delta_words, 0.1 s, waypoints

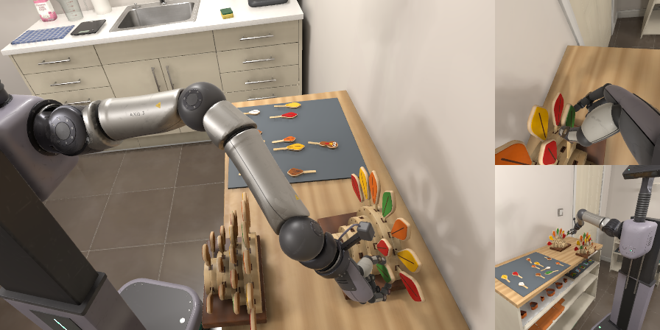R 189 577 314, 76 45 47, 10 63 -77, 19, tips 12 17 104, 12 60 105, 6 38 53, -9 36 47. Base. Camera 712, -7 67 74, 99 11 0

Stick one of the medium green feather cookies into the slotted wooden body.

R right 17 down 15 near 2 tipaway 1 cw 2 close 15t501510499i501489498m500500502r500500501 B500501501
